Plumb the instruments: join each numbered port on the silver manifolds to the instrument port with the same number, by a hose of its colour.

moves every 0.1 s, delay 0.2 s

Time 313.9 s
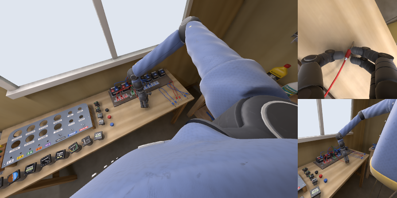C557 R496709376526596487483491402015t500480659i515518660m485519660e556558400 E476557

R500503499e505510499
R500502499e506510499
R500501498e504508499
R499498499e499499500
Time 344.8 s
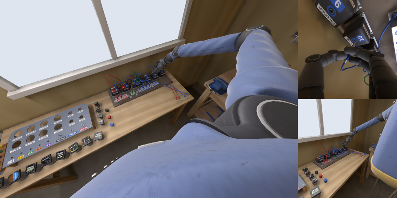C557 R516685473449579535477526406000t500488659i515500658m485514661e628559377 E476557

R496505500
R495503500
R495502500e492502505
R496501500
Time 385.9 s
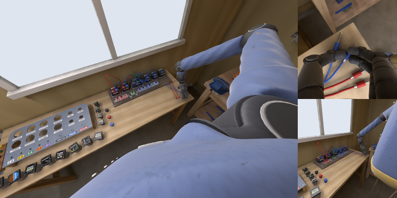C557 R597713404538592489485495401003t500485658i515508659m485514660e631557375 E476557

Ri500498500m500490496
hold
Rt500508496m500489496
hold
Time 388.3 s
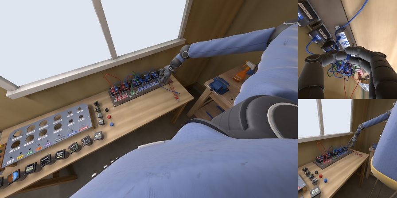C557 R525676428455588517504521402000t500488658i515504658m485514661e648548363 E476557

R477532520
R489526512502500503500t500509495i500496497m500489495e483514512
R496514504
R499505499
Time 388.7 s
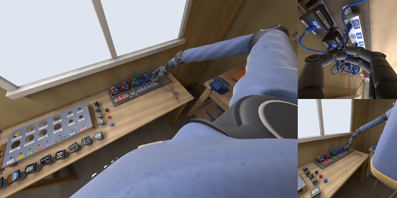C557 R512686438443580518504524403000t500488658i515504659m485514661e638556370 E476557

hold
hold
hold
hold
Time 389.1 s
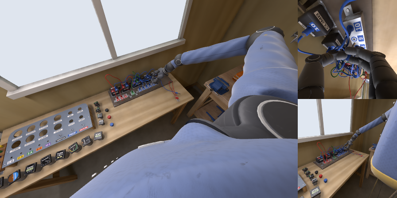C557 R511689439442579519504526403000t500488658i515502657m485514661e636558372 E476557

hold
R500499499
R500499499
hold
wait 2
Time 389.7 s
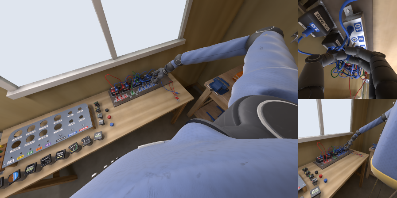C557 R511689439442579519504526403000t500488658i515502657m485514661e636558372 E476557

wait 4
R499498498
hold
hold
hold
R498503499
R496508500
R495510501
R495510501
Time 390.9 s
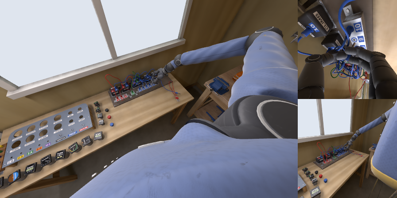C557 R511690439442579519504526403000t500488658i515502657m485514661e636558372 E476557

R494507500
R495504499
R495502498
R496502498
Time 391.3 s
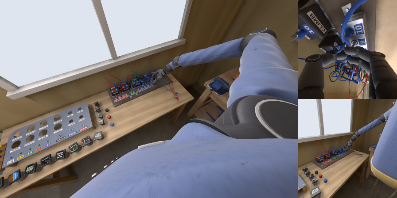C557 R509694440442579519504526403000t500488658i515501657m485514661e633561374 E476557

hold
hold
R500500498
R501500498
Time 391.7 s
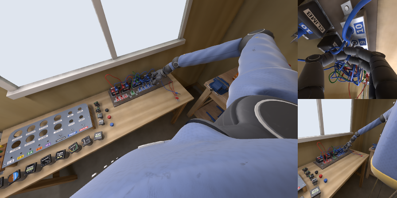C557 R508695440442579519504526403000t500488658i515501657m485514661e632562374 E476557

R503499498
R506496497
R508495496
R508496496
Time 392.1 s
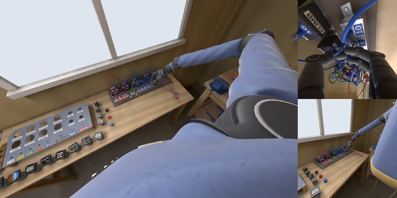C557 R509696440442579519504526403000t500488659i515501657m485514661e632562374 E476557

R508498497
R508499497
R507500497
R506501498
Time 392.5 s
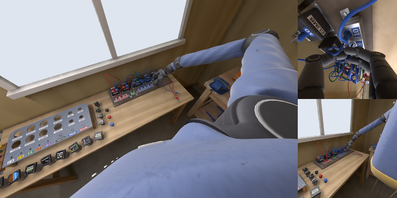C557 R512695439442579519504526403000t500488659i515501657m485514661e635561372 E476557

hold
hold
hold
hold
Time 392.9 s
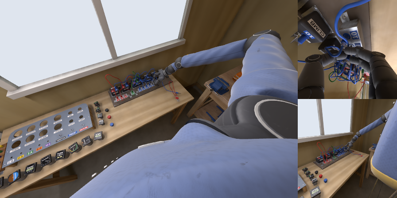C557 R513695438442579519504526403000t500488659i515501657m485515662e636561371 E476557

hold
hold
Rt500510494m500487494
R502501499t500516490i500494497m500482491
R501503499t500520485i500490493m500478487
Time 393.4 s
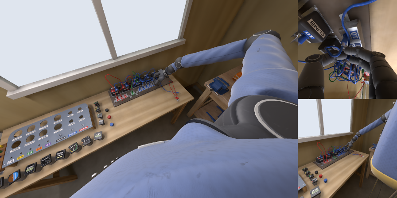C557 R513695438442579518504526403000t500488659i515501657m485515662e636561371 E476557

R501504499t500521485
R501505499i500490494m500477487
R501507498
R501508498
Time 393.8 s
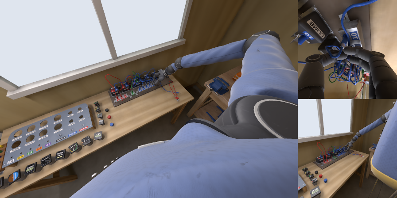C557 R513696439441579519504526403000t500489659i515500656m485515662e636562372 E476557

R502510499
R501507499
R501508498499500496500
R501509498497500491500
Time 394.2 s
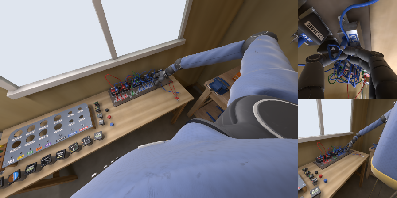C557 R514698439441579519504526403000t500489658i515499657m485515662e635563372 E476557

R501509498496500488500
R502511497496501486500
R503512497496501486500
R503510498496500486500
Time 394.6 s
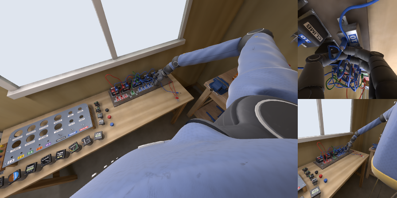C557 R513699439450585516506522403000t500489658i515498657m485515661e631561376 E476557

R504510498497500490500
R505511498
R505513497
R505515497
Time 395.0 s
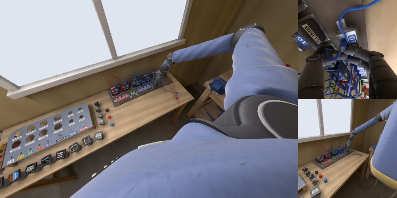C557 R514701439462592512509516402000t500489658i515498656m485515662e623559381 E476557

R504517497499500499500
R504518497
R499499500500500500500
hold
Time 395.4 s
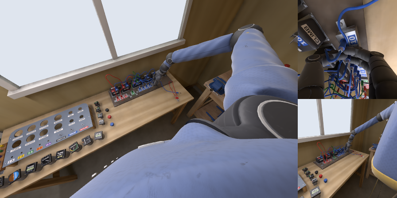C557 R514701440463592512509516402000t500489657i515498655m485515661e622559383 E476557

hold
hold
hold
hold
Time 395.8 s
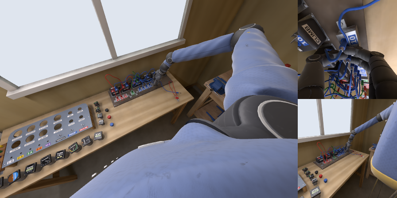C557 R513701439463592512509516402000t500490658i515499656m485515662e622559381 E476557

R500499499m500478488
Rt500514491i500497497m500481490
Rt500502497i500509501m500493495
R499497498t500492501i500516503m500502497
R499486498t500489502i500518504m500503498
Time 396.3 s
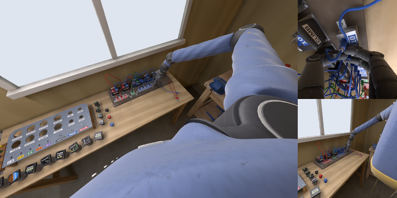C557 R513701439463592512509516402000t500490658i515499656m485515662e622559381 E476557

R499471497t500490501i500520505
R505455493500500499500t500493501i500511503e514480493
R512447487500500498500t500497500i500503501e520474489
R525453477499501495500t500501500e526475484
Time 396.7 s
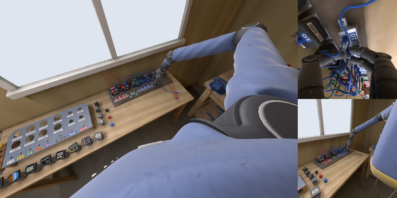C557 R514695438463592512509516402014t500480659i515516659m485518660e625557379 E476557

R536467470497502492500i500498500e526483483
R543485474494509488500t500502500e515488489
R544500484491517485500e499491501
R541512493489522484500
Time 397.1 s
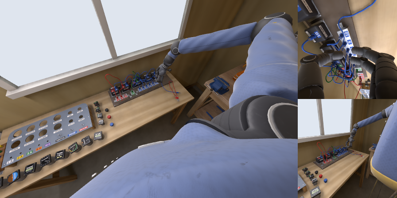C557 R523677430469594512508515401018t500479659i515520660m485519660e636546373 E476557

R539515499488523483500
R538516501487524484500
R538516500486524486500
R539516500485524487500e474506517
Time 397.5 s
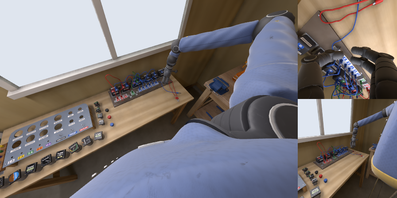C557 R542681426491599504482502402017t500480659i515519660m485519660e633545375 E476557

R539516500484523488500
R538516502483523490500
R537519501483523491500
R531529501485519493500
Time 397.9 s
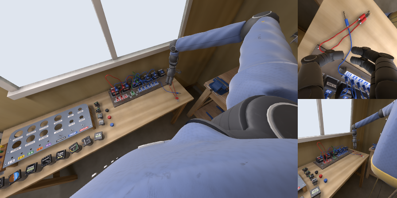C557 R558688426506598483449488415017t500480659i515519660m485519660e624548380 E476557

R524540500488515495500
R514539499
R504528499499503499500e483519507
R500513498
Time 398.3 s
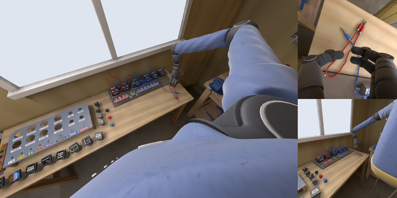C557 R572701426506591460426477437017t500480659i515519660m485519660e614559385 E476557

hold
hold
hold
hold
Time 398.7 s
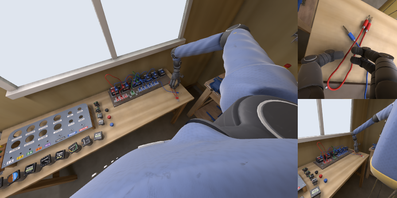C557 R573707426506591458424477439017t500480659i515519660m485519660e611561386 E476557

hold
hold
hold
hold
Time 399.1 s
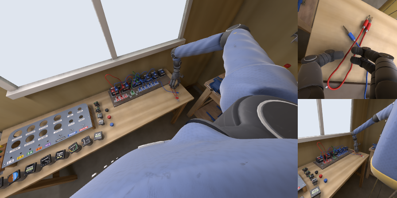C557 R573708426506591459424477439017t500480659i515519660m485519660e611561386 E476557

R500500499
R500503499499499500500
R500505498
R500504498
R500504498
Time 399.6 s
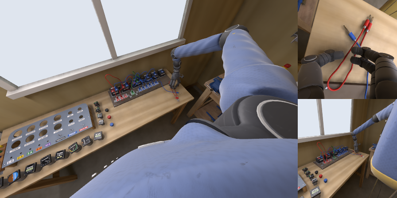C557 R573708427506591458424477439017t500480659i515519660m485519660e610562386 E476557

R499503498
R499503498
R499503499
R500502499
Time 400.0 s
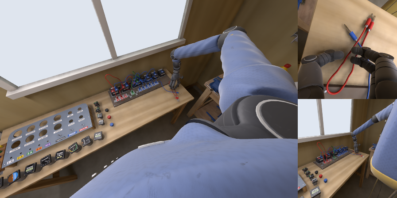C557 R573711426506590458425477439017t500480659i515519660m485519660e609564387 E476557

hold
hold
R499498498
hold
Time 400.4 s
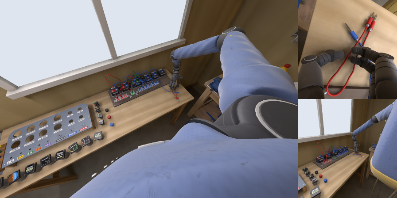C557 R574712426506590458425477439016t500480659i515519660m485519660e609564387 E476557

hold
hold
hold
Rt500503500i500496500m500497500
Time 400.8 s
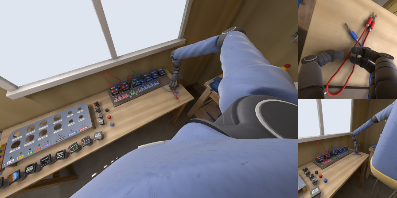C557 R573712426506590458425477439016t500480659i515519660m485519660e609564387 E476557

Rt500505500i500495500m500495500
Ri500495500m500495500
Rt500504500i500495500m500495500
Rt500504500i500495500m500495500
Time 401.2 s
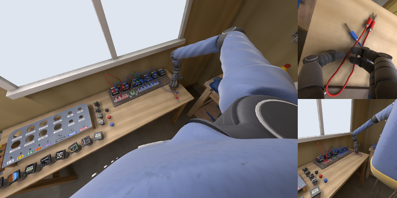C557 R573712426506590458425477439009t500483659i515515660m485516660e609564387 E476557

Ri500495500m500495500
Rt500504500i500495500m500495500
R499499498t500504500i500495500m500495500
R500500498t500504500i500495500m500495500
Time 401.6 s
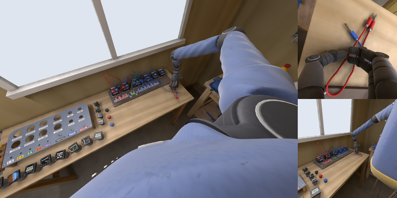C557 R573712426506590458425477439001t500487659i515510660m485510660e609564387 E476557

R500500498t500505499i500495499m500494499
Rt500502498i500499499m500498499
Rt500504497i500497498m500495498
R500500499t500507495i500496497m500493496
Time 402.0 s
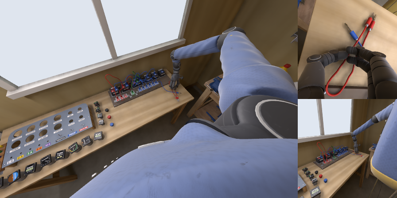C557 R573712426506591458425477439000t500490660i515504660m485508661e609564387 E476557

R500499499
Ri500496498m500493497
hold
R500499498
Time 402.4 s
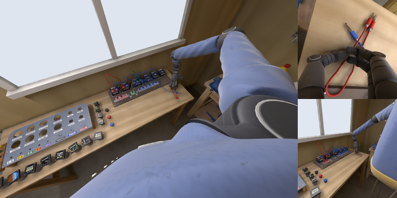C557 R573712426506591458425476439000t500491658i515503659m485508660e609564387 E476557

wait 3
R500495498501502500500t500505497i500498499m500495498
R500492498503504500500t500499499i500505500m500501499
R500492499506508500500t500492500i500512501m500508500
R500494499509512500500t500489501i500514501m500511500
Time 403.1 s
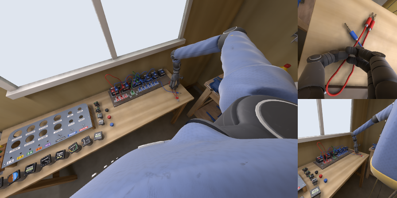C557 R573711426505591459424477440000t500491659i515503659m485508660e610564386 E476557

R499496499510514500500t500490501i500511501m500510501
R499497499511514500500t500495500m500505500
R498497500511514500500
R498497500511514499500
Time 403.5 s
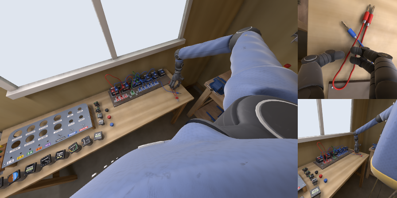C557 R573710427500595470414484451015t500480659i515517660m485518660e621562381 E476557

R498498500511514499500t500501500
R498498500511515498500t500501500
R499498499510515498500
R498498500510513497500
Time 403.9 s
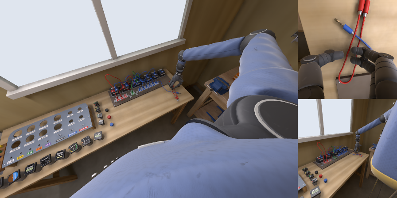C557 R572710428497599486406493468016t500480659i515519660m485519660e633561374 E476557

R498498500508510497500e505500496
R498498499505507498500
hold
R499498499501501500500
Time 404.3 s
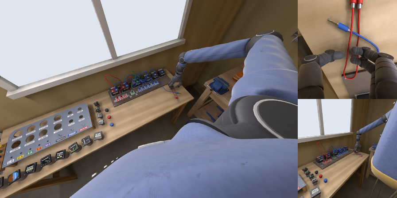C557 R572710429500600499401500484016t500480659i515519660m485519660e638562370 E476557

hold
R500498499
hold
R500500499
R499502499
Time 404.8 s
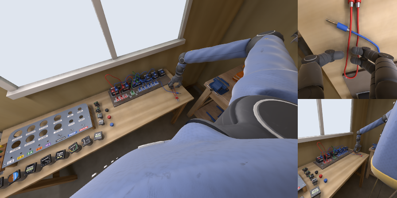C557 R572710429500600500401500486016t500480659i515519660m485519660e638561369 E476557

R499504499
R499504498
R500503498
R500503498
